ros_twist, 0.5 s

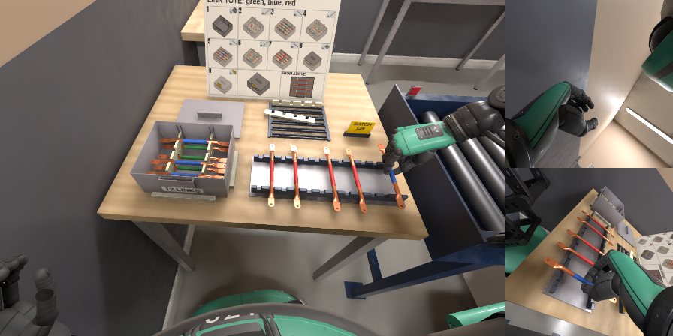R 358 -407 57, 0 0 -100, 29 96 0, 0, tips 15 36 124, 16 56 125, 6 44 65, -10 40 58, -21 39 54. L 205 244 193, 65 -45 61, -16 -87 -46, 21, tips 15 -29 124, 21 -64 126, 4 -65 125, -12 -65 122, -28 -67 110. Base. Head -10 49. Camera 114 -14 480, 58 -11 -81, -17 -99 1

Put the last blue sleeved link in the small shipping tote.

right_twist: {linear: {x: 0.067, y: 0.210, z: 0.051}, angular: {x: 0.00, y: 0.00, z: -0.66}}
right_gripper: {position: 0.000}
right_thumb: {thumb_x: 0.000, thumb_y: 0.000, thumb_z: 0.000}
right_index: {index_x: 0.000, index_y: 0.000, index_z: 0.000}
right_middle: {middle_x: 0.000, middle_y: 0.000, middle_z: 0.000}
right_ring: {ring_x: 0.000, ring_y: 0.000, ring_z: 0.000}
right_little: {little_x: 0.000, little_y: 0.000, little_z: 0.000}
left_twist: {linear: {x: 0.000, y: 0.000, z: 0.000}, angular: {x: 0.00, y: 0.00, z: 0.00}}
left_gripper: {position: 0.021}
left_thumb: {thumb_x: 0.000, thumb_y: 0.000, thumb_z: 0.000}
left_index: {index_x: 0.000, index_y: 0.000, index_z: 0.000}
left_middle: {middle_x: 0.000, middle_y: 0.000, middle_z: 0.000}
left_ring: {ring_x: 0.000, ring_y: 0.000, ring_z: 0.000}
left_little: {little_x: 0.000, little_y: 0.000, little_z: 0.000}
cmd_vel: {linear: {x: 0.000, y: 0.000}, angular: {z: 0.000}}
head: {pan: 0.00, tilt: 0.00}
